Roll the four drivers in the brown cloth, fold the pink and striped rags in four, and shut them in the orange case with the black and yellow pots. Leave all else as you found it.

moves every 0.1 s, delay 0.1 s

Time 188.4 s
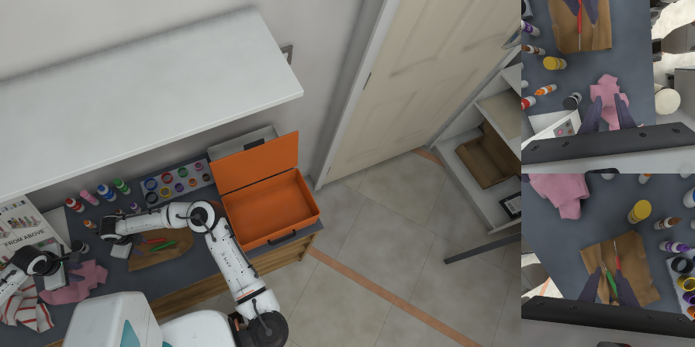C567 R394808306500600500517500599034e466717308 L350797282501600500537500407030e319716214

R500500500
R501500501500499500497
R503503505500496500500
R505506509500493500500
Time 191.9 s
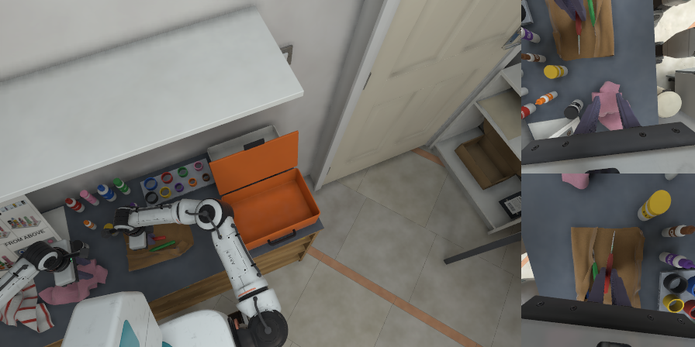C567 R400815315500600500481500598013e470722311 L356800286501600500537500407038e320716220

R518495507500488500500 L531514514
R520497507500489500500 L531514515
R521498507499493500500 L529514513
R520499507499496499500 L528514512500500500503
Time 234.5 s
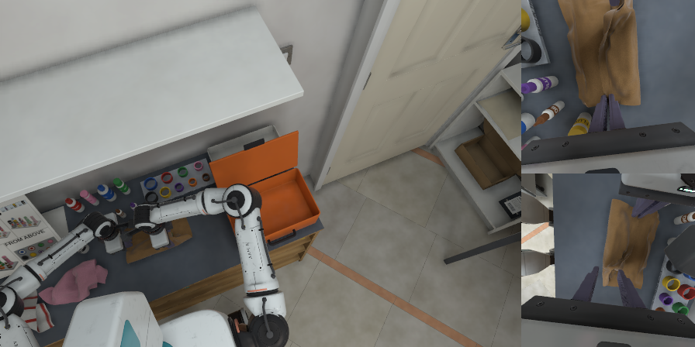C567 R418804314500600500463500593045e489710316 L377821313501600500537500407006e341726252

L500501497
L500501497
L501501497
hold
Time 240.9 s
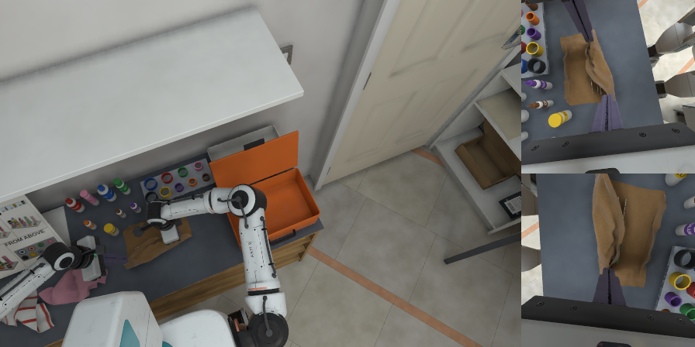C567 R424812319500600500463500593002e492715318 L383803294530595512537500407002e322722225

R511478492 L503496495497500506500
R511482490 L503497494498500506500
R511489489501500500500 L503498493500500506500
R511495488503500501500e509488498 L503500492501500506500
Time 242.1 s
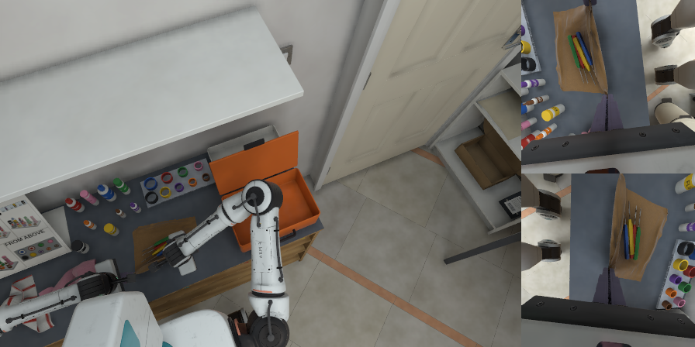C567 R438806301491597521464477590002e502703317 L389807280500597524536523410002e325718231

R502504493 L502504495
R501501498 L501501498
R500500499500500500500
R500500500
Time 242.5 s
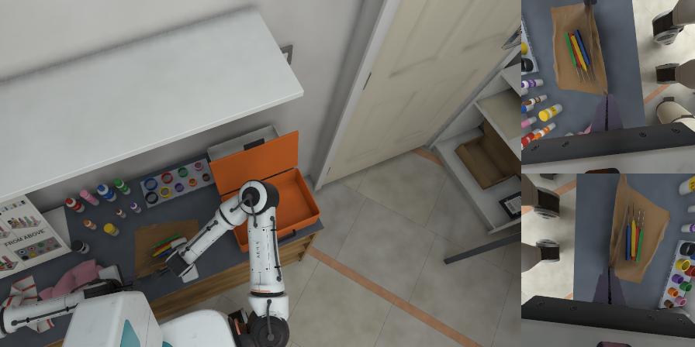C567 R439808299491597524464475590002e500704317 L390808278497597526536525410002e326719233

L499500500501500500500
hold
L500500500
hold
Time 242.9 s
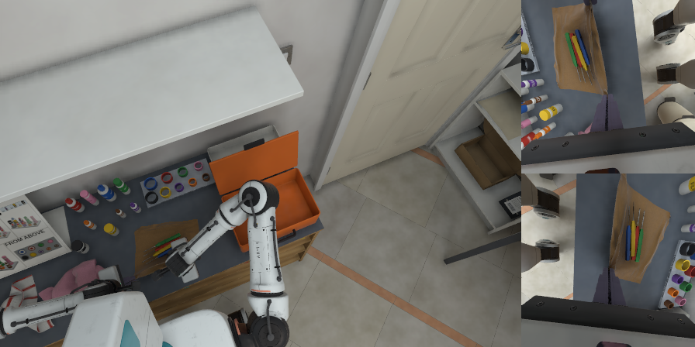C567 R438808299491597524464474590002e500704317 L390808278497596527536526410002e326719233

R501501499 L500501500
R501503498 L500503497500500501500
R502506497 L501505494499499501500
R503510496 L502508492499499502500
R503512494 L502510491499499503500
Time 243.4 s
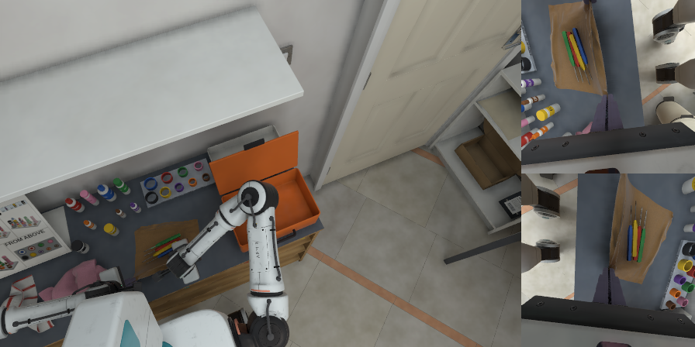C567 R439810298491597524464474590002e499705317 L390810277496597526536526410002e326720234

R504512494 L501510489499499503500
R504511494 L501509490499500503500
R502508496 L501507492499500502500
R501506498e496502500 L501505495
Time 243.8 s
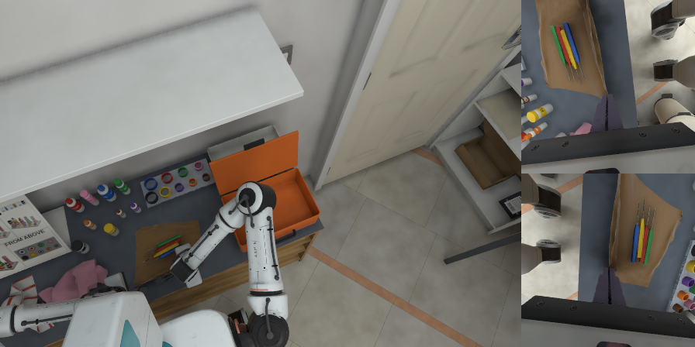C567 R441815295491597524464474590002e498709318 L391814273492597525536526410002e328723237

R501503499
L500501499500500501500
hold
hold
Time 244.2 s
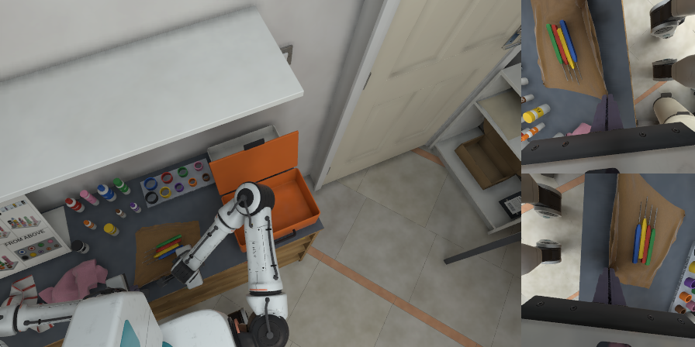C567 R441816295491597524464474590002e497710318 L391815272491597524536526410002e329724238

hold
R500500500500500500510
R500500500500500500507
hold
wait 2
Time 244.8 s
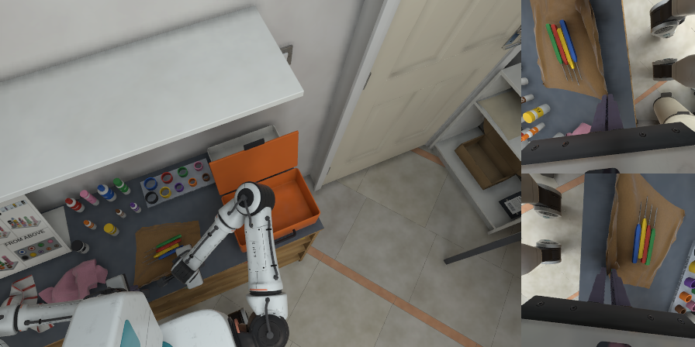C567 R441816295491597524464474590012e497710318 L391815272491597524536526410002e329724238

R500500500500500500497
hold
R500500500500500500507
hold
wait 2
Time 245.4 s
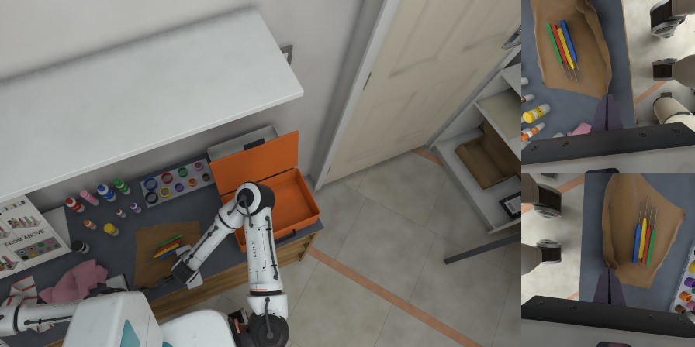C567 R441816295491597524464474590002e497710318 L391815272491597524536526410002e329724238

hold
R500499499
R501497498
R501496498
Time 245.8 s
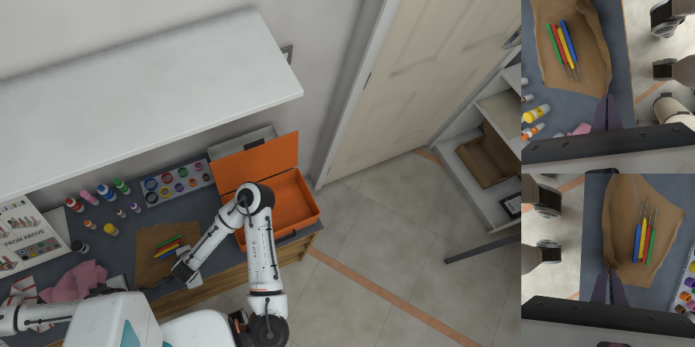C567 R441816295491597524464474590008e497710318 L391815272491597524536526410002e329724238

hold
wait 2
R499501500500500500497
R498502501
R498502501
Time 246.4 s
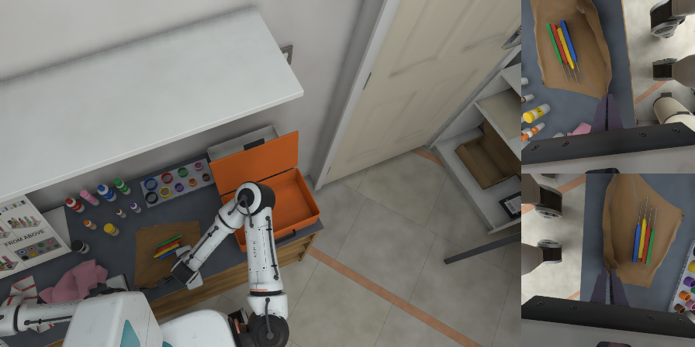C567 R441815294491597524464474590008e497709318 L391815272491597524536526410002e329724238

R499501500500500500497
R500500500
hold
R500500500500500500504
R500500500
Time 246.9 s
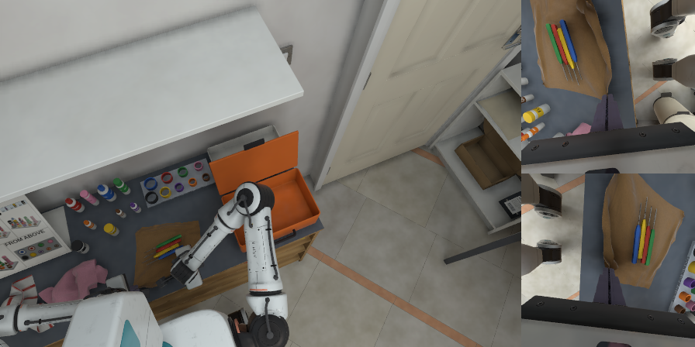C567 R441816295491597524464474590002e497710318 L391815272491597524536526410002e329724238

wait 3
R501499499
R502499497
R503498495
R504497494
R504497494
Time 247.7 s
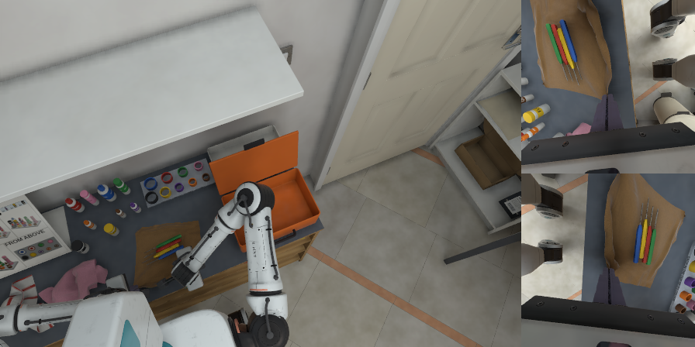C567 R442815293491597524464474590002e497709318 L391815272491597524536526410002e329724238

R504498494
R503498495
R502498497
hold
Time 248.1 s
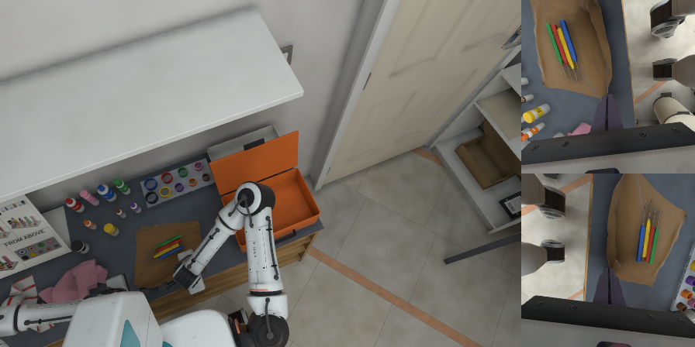C567 R443814291491597524464474590002e497709318 L391815272491597524536526410002e329724238

hold
hold
R501492498499500500500 L500496501499500499500
R503483497497500499500 L500493502498500499500
R505478495495500498500 L499491502496500499500
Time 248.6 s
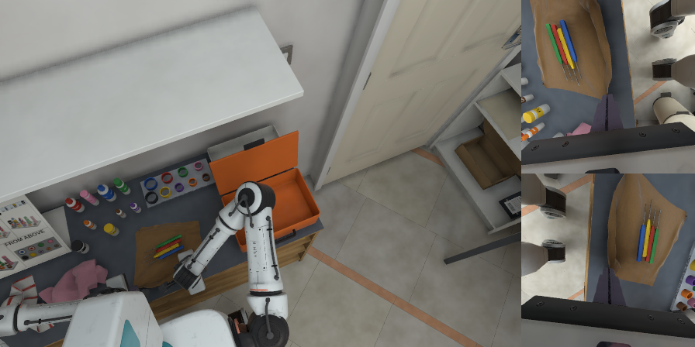C567 R443812290491597523464475590002e498708317 L391814272491597524536525410002e329723238

R505479493494500498500 L499492501496500499500e499488499
R506485490494500497500 L500494500496500498500
R506493488494500497500 L501497498496500498500
R507503485495500498500 L501502497496500499500
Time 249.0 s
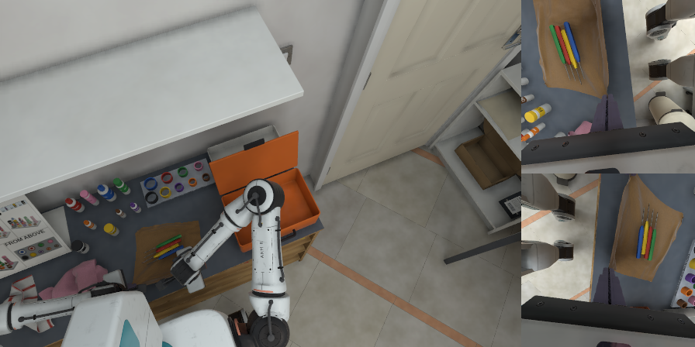C567 R446804287494599516464483592002e503701316 L391811272493598518536519409002e328719237

R507511483495500498500e496506501 L501506495497500499500
R506516483 L501508494
R505518486498500499500 L501509495499500500500
R504519489 L501510496499500500500
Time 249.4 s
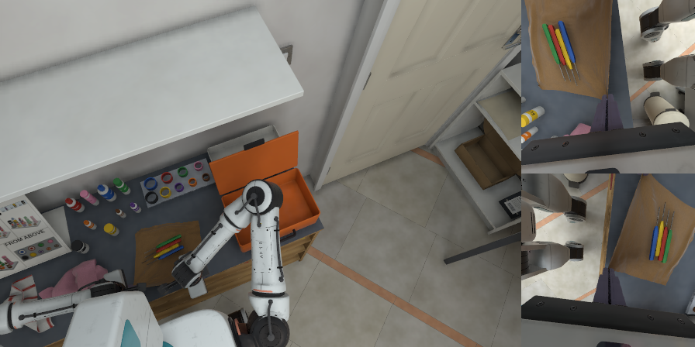C567 R449808281497600509463490593002e501704317 L392813270495599514537515408002e328721237

R504520491 L501511496
R502517494 L500509497
R501512497 L500506498
R501506499 L500503500
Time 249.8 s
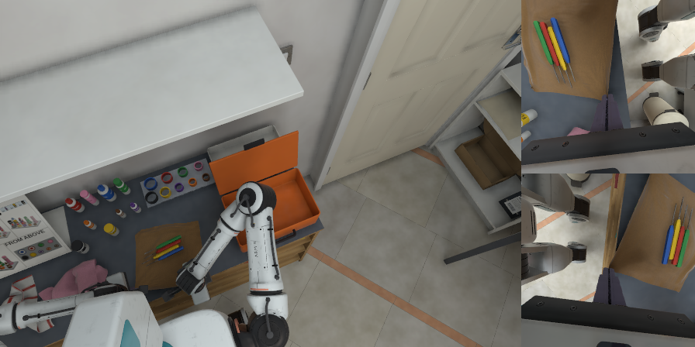C567 R450816277497600508464491593002e498711318 L392817269496599513537514408002e329723237

R501502499
hold
hold
R500500500500500500510
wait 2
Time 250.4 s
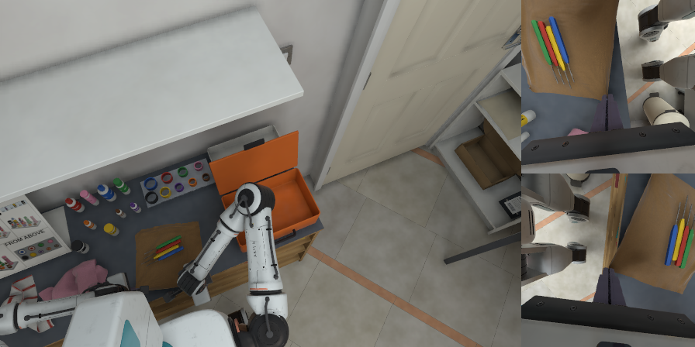C567 R450817276497600508463491593002e497712318 L392818269496599513537514408002e329724238

hold
hold
hold
R500499500
R501499497
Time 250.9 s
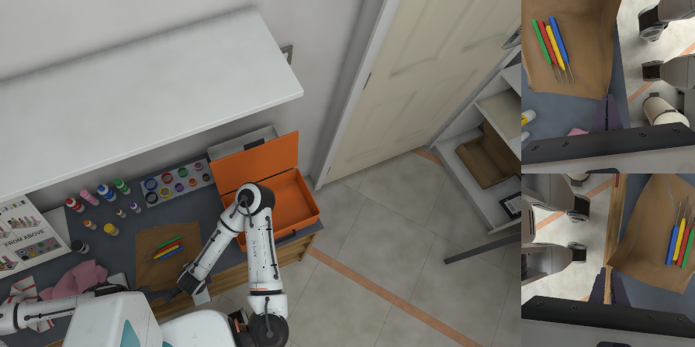C567 R450817276497600508463491593012e497712318 L392818269495599513537514408002e329724238

R502497494500500500513
R501493494499499500500
R499487497498499499527
R494477505496499498500
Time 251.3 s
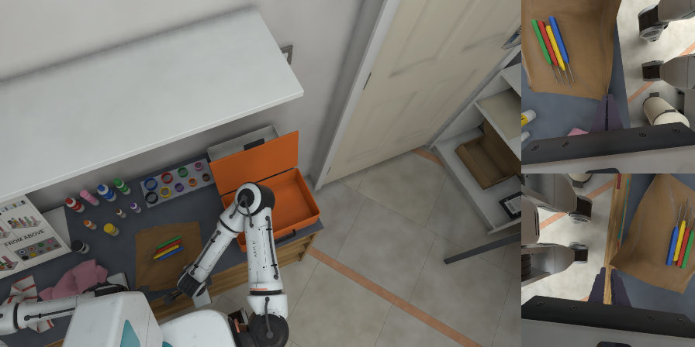C567 R451815274497600507463492592024e497711318 L392818269495599513537514408002e329724238

R488470513495498498514
R482477518495498498500
R478488521496498499508e499492498
R473496526498497499500
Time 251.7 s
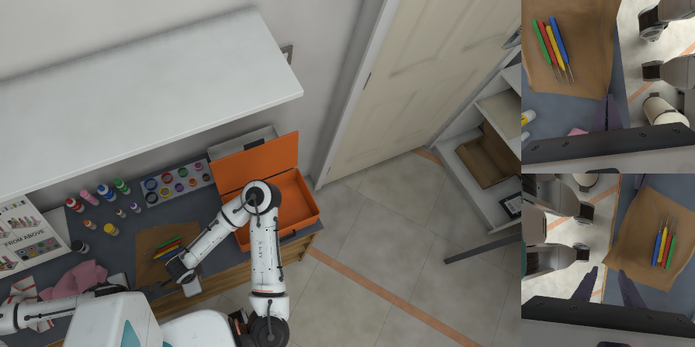C567 R445805280500600501460499592056e501704317 L392818269495599513537514408002e329724238

R468500530500497500507
R465503532500497500500
R464503534500497500507
R466503532501497501500
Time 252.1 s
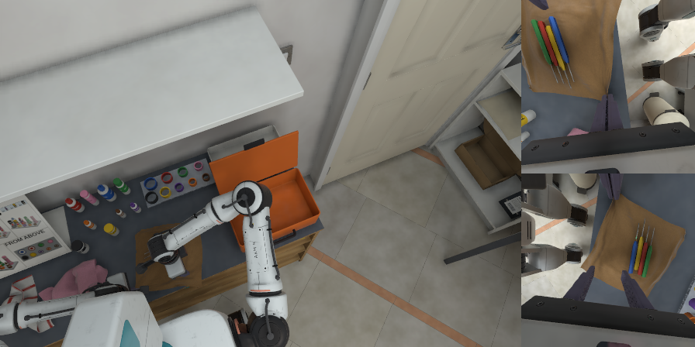C567 R430805293501600499456501590071e495706317 L392818269495599513537514408002e329724238

R469504528501498501504e480508498
R475507522501498501500e480507497
R480510518501498500500
R486517513
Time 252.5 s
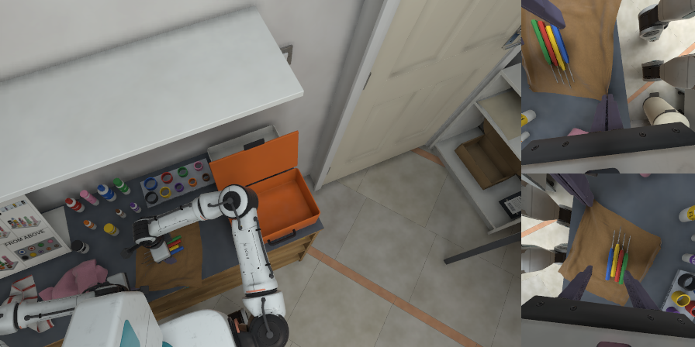C567 R418807304500600500453501588074e487710316 L392818269495599513537514408002e329724238

R490522510
R494522506
R498518502
R500514500
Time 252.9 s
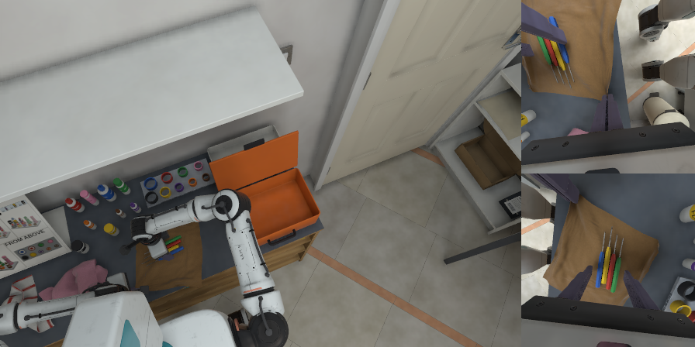C567 R414816308501600500453501588074e481717315 L392818269495599513537514408002e329724238

R500512500500500501500
R500508500
R500505500
hold
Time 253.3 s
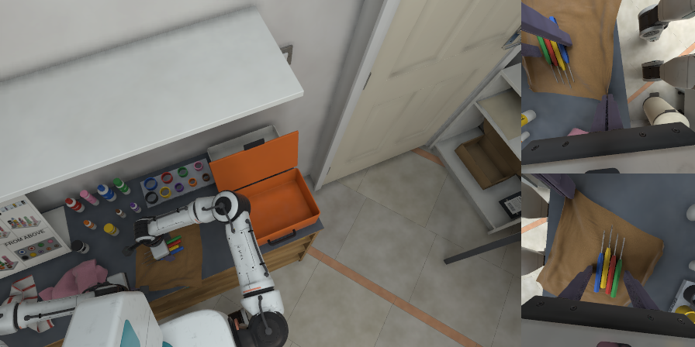C567 R414820308500600500453500588074e481720315 L392818269495599513537514408002e329724238

R500501500
hold
hold
R500500500500500500497
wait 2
R500500500500500500496
hold
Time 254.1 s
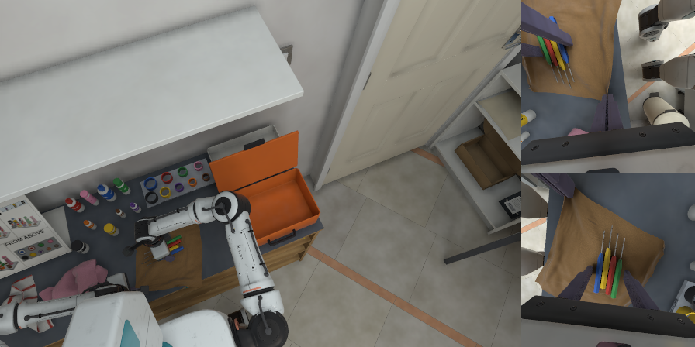C567 R414821308500600500453500588073e481720315 L392818269495599513537514408002e329724238

R500500500500500500497
hold
R500500500500500500497
hold
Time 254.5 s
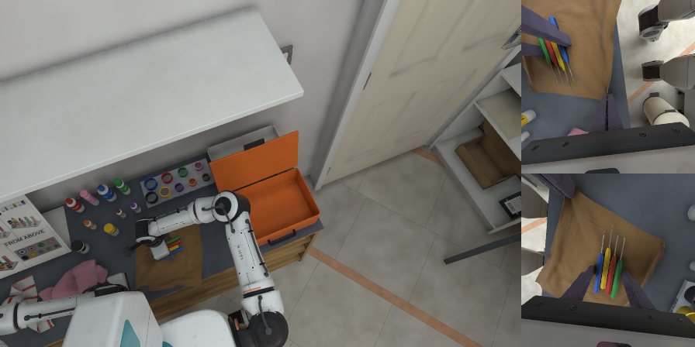C567 R414821308500600500453500588067e481720315 L392818269495599513537514408002e329724238

R500500500500500500497
hold
R500500500500500500497
hold
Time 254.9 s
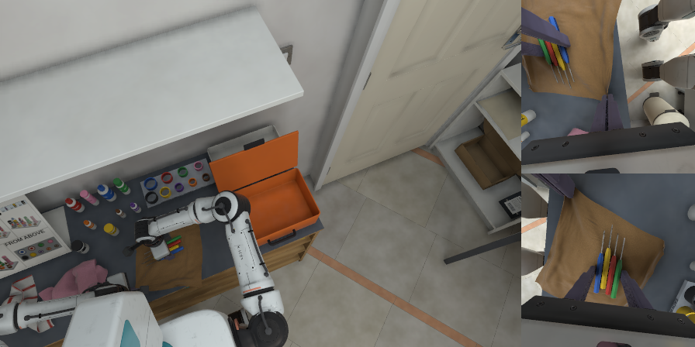C567 R414821308500600500453500588061e481720315 L392818269495599513537514408002e329724238

R500500500500500500497
hold
R500500500500500500497
hold
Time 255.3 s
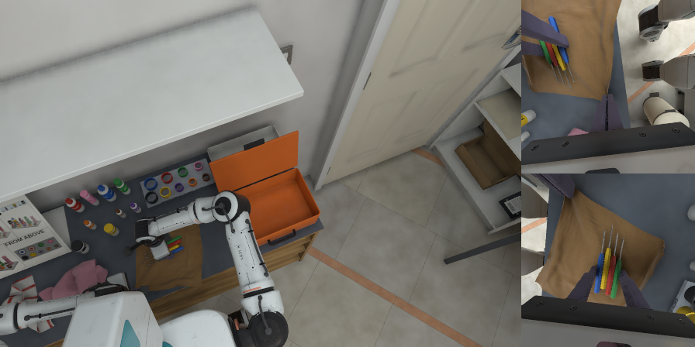C567 R414821308500600500453500588056e481720315 L392818269495599513537514408002e329724238

R500500500500500500497
hold
hold
R500500500500500500497
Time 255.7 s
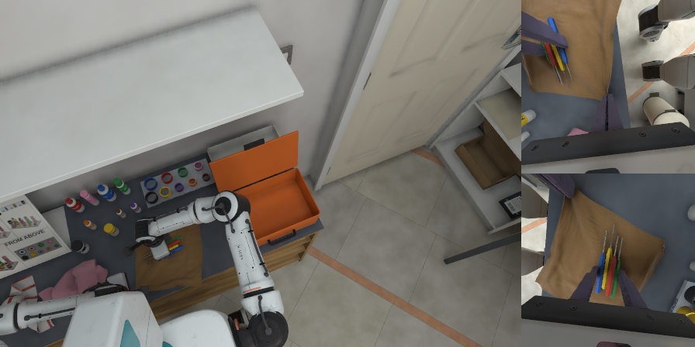C567 R414821308500600500453500588050e481720315 L392818269495599513537514408002e329724238

hold
R500500500500500500497
hold
R500500500500500500497
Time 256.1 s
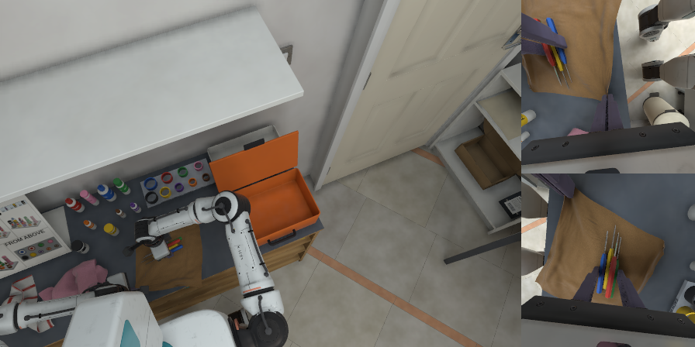C567 R414821308500600500453500588044e481720315 L392818269495599513537514408002e329724238

hold
R500500500500500500497
hold
hold
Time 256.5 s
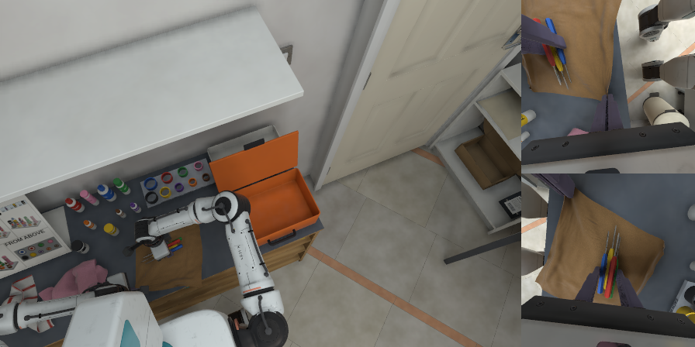C567 R414821308500600500453500588039e481720315 L392818269495599513537514408002e329724238

R501499501500502500500
R502498501500504500500
R503498501500506500500
R504499501500507500500
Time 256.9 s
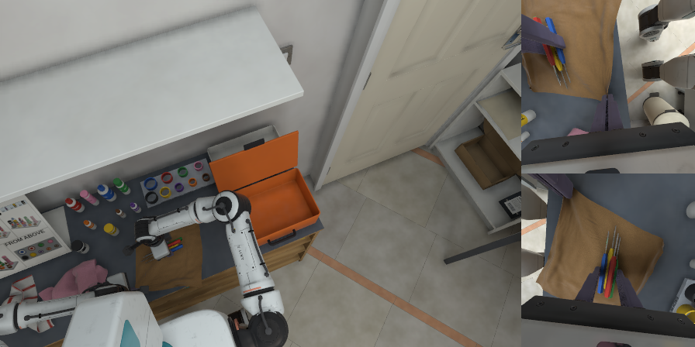C567 R414820308500600500455500589039e481720315 L392818269495599513537514408002e329724238

R505500501500508500500
R505500502500508500500e501494500
R505500502500508500500e501494500
R505499501500508500500e503499501
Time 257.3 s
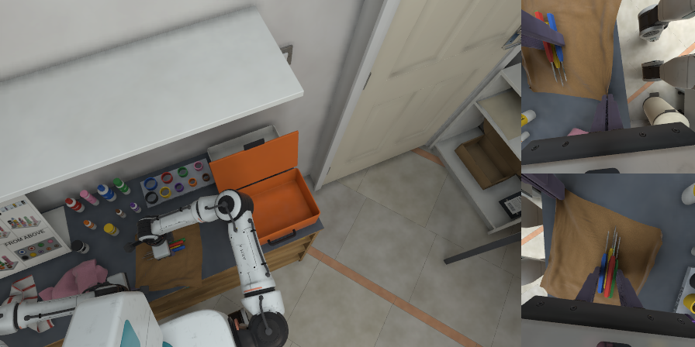C567 R416820308500600500466500594038e483719316 L392818269495599513537514408002e329724238

R505500502500508500500
R505501502500507500500
R504502501500505500500
R503502500500504500500
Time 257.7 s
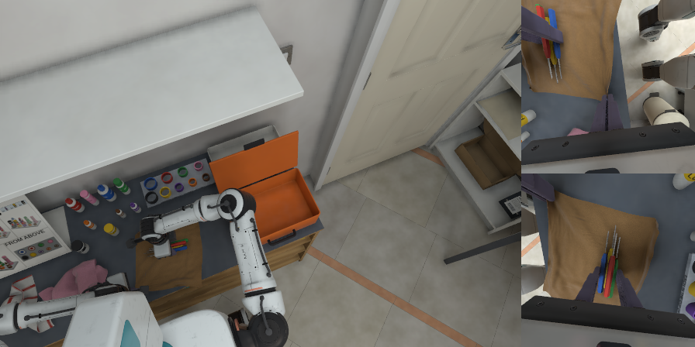C567 R418820309500600500477500597038e485718316 L392818269495599513537514408002e329724238

hold
hold
R500500501
hold
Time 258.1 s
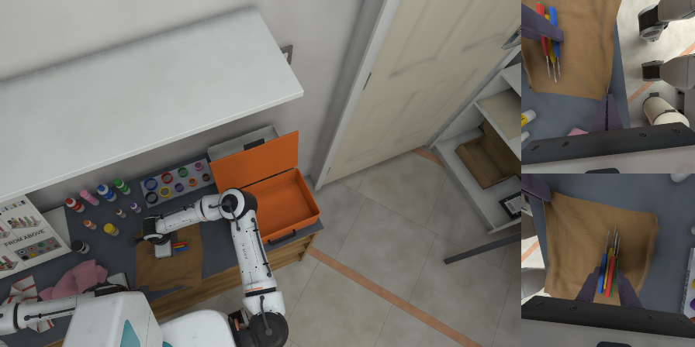C567 R419821309500600500481500598038e486718317 L392818269495599513537514408002e329724238

R500500500
hold
R500500500500500500506 L500500500500500500510
L500500500500500500506
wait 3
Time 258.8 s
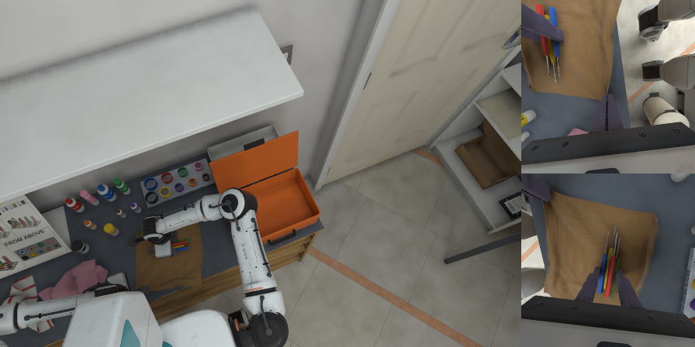C567 R419821309500600500480500598043e486719317 L392818269495599513537514408002e329724238

hold
hold
hold
R500500500500500500506
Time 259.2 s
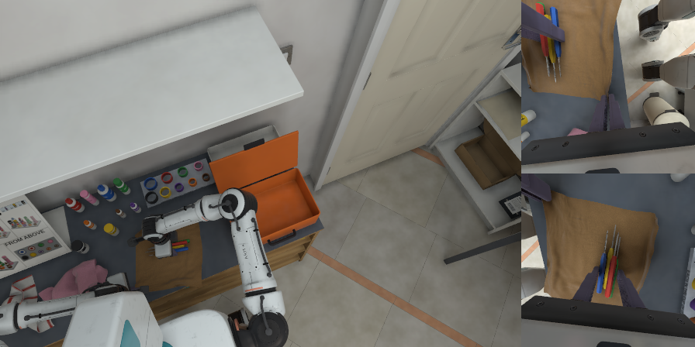C567 R419821309500600500480500598044e486719317 L392818269495599513537514408006e329724238

hold
hold
hold
R500499500 L500500498500500500504
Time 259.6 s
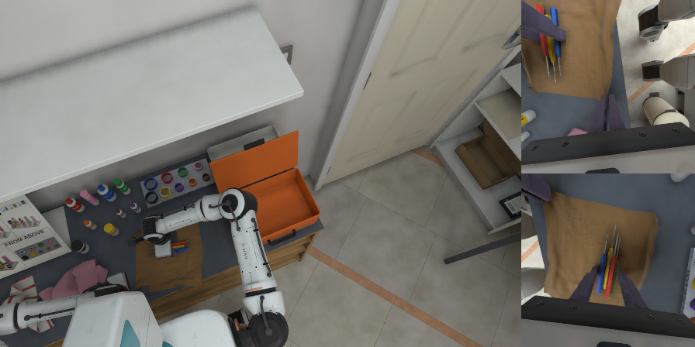C567 R419821309500600500480500598050e486719317 L392818269495599513537514408006e329724238

R500497500 L501499495
R500493500 L501496493499500500516
R500487500 L501490495497501499500
R501482500 L500483500494502498504
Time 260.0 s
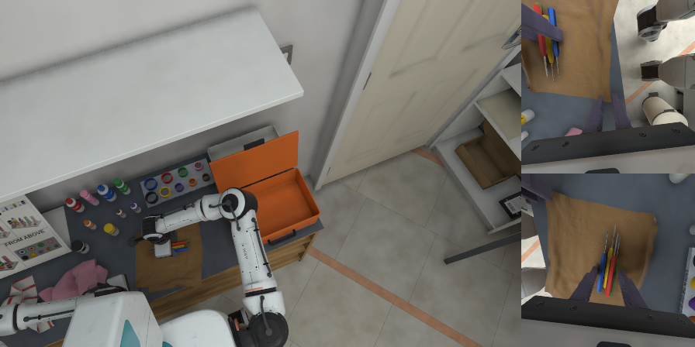C567 R419819309499600500480500598050e486718317 L392817267495599513537513408022e328724237

R502479501 L499476507491504497500
R503481503500500499497 L498474515491505497500
R504488505 L498482523494505498500e506486507
R505495509500500500500e505493500 L497491530498505499500
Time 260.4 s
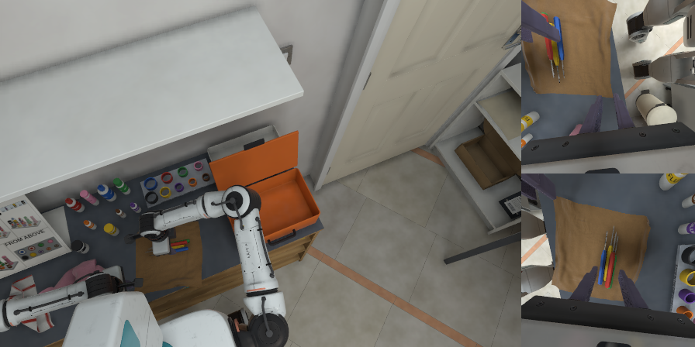C567 R420811310500600500481500598050e488713317 L392808270500600502532502405026e328717236

R507498514500500500494e507497501 L497496538500505500500
R508498517500500500494e510501502 L497497544500504500500
R508499519500500500494e511502502 L498497547500504500500
R509500518500500500494e508499501 L499498547501504500500
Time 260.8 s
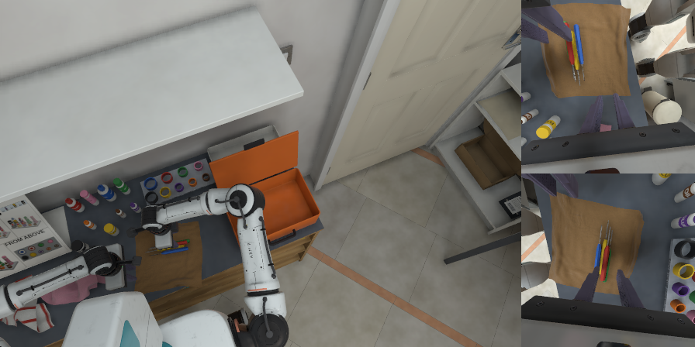C567 R422809315500600500480500598041e491712317 L390805286501600499525499403026e333715243

R508501515500500500495e507500501 L499501543501504500500
R507502514500500500495 L499504538
R507505513 L500509535
R506508511500500500497 L500514534
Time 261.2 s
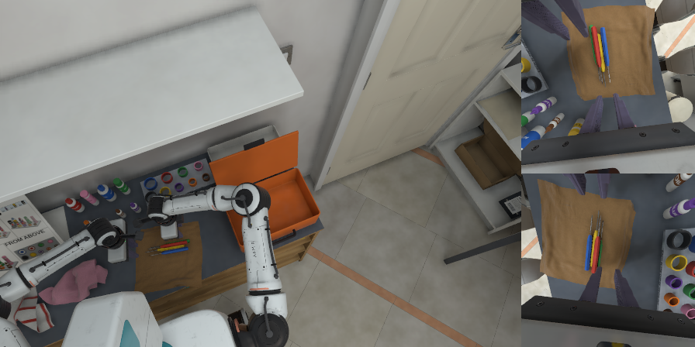C567 R426810323500600500480500598030e495713318 L390805304501600499520499402026e340717251

R506510510 L501519533
R506511509 L501520529
R504510507 L501517521
R502507504 L501512513
